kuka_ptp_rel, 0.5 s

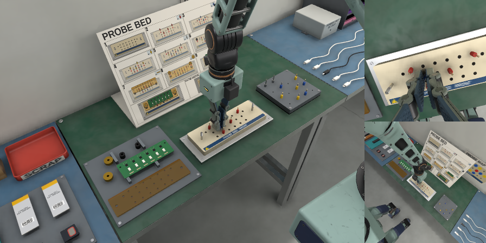R joints -15 43 -11 114 19 24 -14, 463 43 55, 0 0 -100, 6 -100 0, 6. Torso joints 427. Base. Camera -8 411 690, 61 -32 -72, -51 -86 -5

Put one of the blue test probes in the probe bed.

PTP_REL {A1 -0.21, A2 -0.81, A3 -0.25, A4 0.34, A5 -0.17, A6 0.42, A7 0.18}
GRIP(21.5)
